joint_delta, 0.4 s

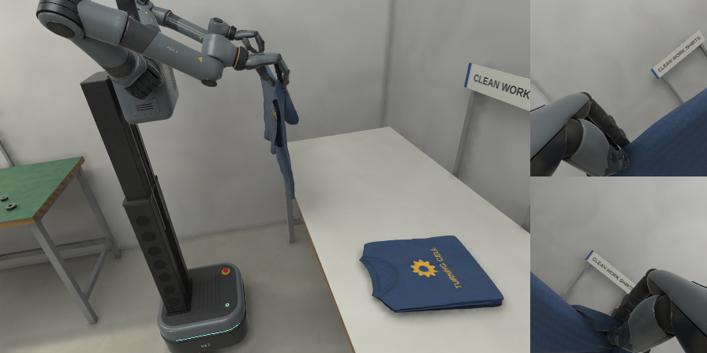R joints 33 141 -47 145 2 -17 125, 500 -281 1401, 46 4 -89, 89 5 46, 0, tips 15 36 124, 24 49 124, 6 49 125, -13 46 120. L joints 48 135 -62 143 14 -15 104, 508 312 1406, 46 -4 -89, -88 8 -46, 1, tips 16 -36 124, 24 -52 125, 6 -54 126, -13 -48 121. Torso joints 916. Base. Camera 340 -1249 1655, 7 86 -51, 98 -14 -11

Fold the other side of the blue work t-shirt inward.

R500500500499499500499500t503522492i499489496m500493496r500500500 L500500500499500500499499t503479492i499512495m500507497r499499500 B500500500
